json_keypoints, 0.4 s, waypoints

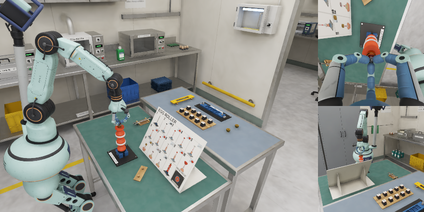R 326 -226 240, 1 -1 -100, -93 38 -1, 9, tips 0 -12 132, 12 7 132, -10 6 132. Base. Camera -50 -1179 902, 49 72 -48, 83 -56 1
{"arm": {"points": [325.3, -224.8, 359.9, 339.7, -231.3, 240.0, 312.7, -220.3, 239.7], "thumb": [0.0, -12.4, 131.6], "index": [11.8, 6.5, 132.0], "middle": [-10.3, 6.0, 131.9]}, "base": [0.0, 0.0, 0.000]}

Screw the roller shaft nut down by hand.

{"arm": {"points": [324.9, -224.6, 359.4, 343.6, -216.7, 239.5, 308.9, -234.7, 239.3], "thumb": [0.0, -16.5, 131.8], "index": [16.5, 8.5, 131.9], "middle": [-14.3, 8.8, 131.9]}}
